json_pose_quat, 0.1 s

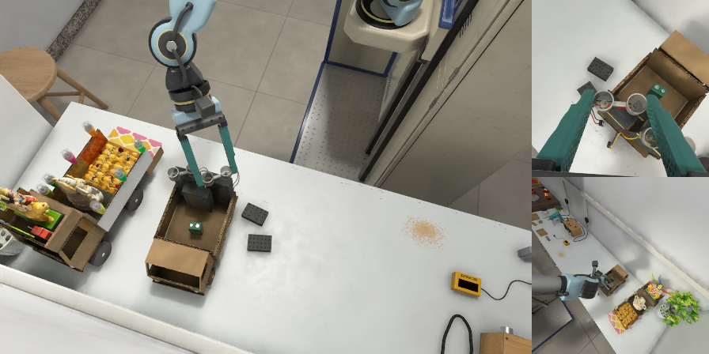R 714 -365 198, 48 37 -80, 66 -75 4, 58. Camera 965 -191 816, -40 -12 -91, -30 95 1
{"arm": {"position": [0.714, -0.365, 0.198], "rotation": [0.094, -0.885, -0.339, -0.306], "gripper": 0.058}}

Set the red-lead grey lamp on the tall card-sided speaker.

{"arm": {"position": [0.714, -0.366, 0.197], "gripper": 0.052}}
